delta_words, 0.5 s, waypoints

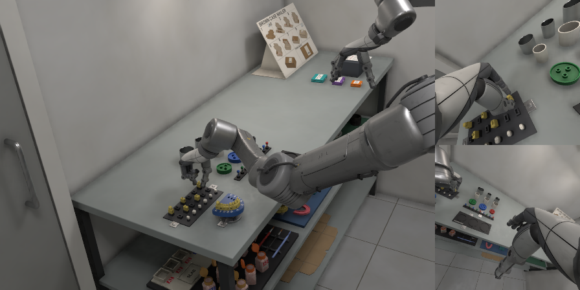R 359 535 1306, 0 100 0, -72 0 70, 104, tips 9 -10 133, 25 112 135, 7 113 135, -11 113 131. L -124 814 1242, 0 100 0, 85 0 -53, 5, tips 16 -35 134, 17 -66 135, 7 -47 81, -11 -44 71. Base. Camera 843, -4 48 88, 100 8 0

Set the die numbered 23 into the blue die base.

R right 0 tipaway 0 L right 0 close 4t501498500i501505500m500500500r500500500 B500500500
